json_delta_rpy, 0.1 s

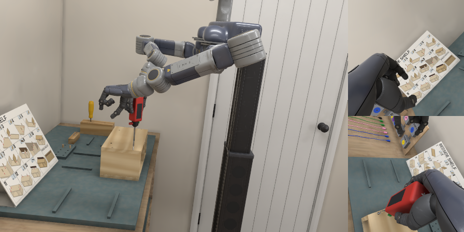R 357 122 341, -3 2 -100, 70 72 0, 37, tips 15 19 124, 21 70 126, 5 71 126, -12 65 122, -28 67 110. L 436 313 372, 40 -12 -91, -86 30 -42, 22, tips 15 -21 124, 15 -73 125, 7 -43 74, -10 -40 66, -21 -39 59. Base. Camera 209 1471 678, -1 -97 -25, -99 -2 10

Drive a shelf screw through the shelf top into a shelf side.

{"right": {"position": {"x": -0.3, "y": 0.0, "z": -3.1}, "grip": 0.23}}
